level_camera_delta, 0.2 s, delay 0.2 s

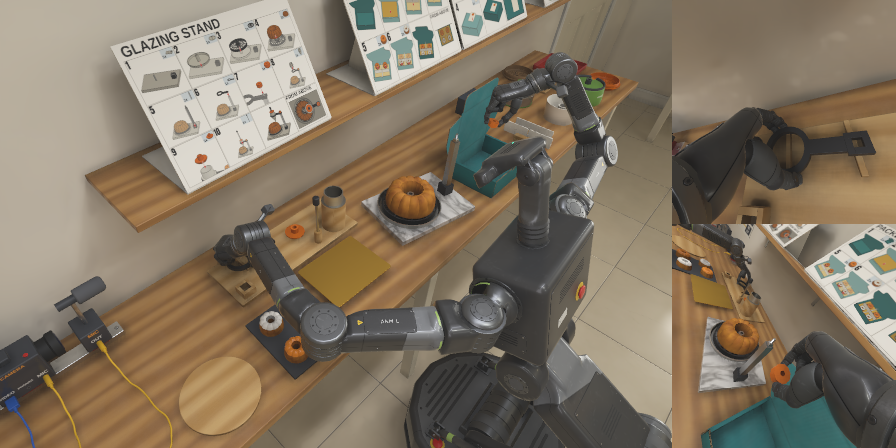R 474 708 1184, -26 97 0, -97 -26 0, 14, tips 14 27 124, 15 66 125, 6 45 63, -11 43 56, -22 41 51. L -274 955 853, 8 98 19, 91 1 -42, 73, tips 15 -4 125, 25 -92 125, 6 -93 125, -10 -40 61, -21 -40 55. Base. Camera 987, 0 69 72, 100 0 0

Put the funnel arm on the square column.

R500500500500500500486t502524492i504475491m500500500r500500500l501499500 L500484500500500500485t502469497i499517500m500514499r500499497l500499496 B500500500
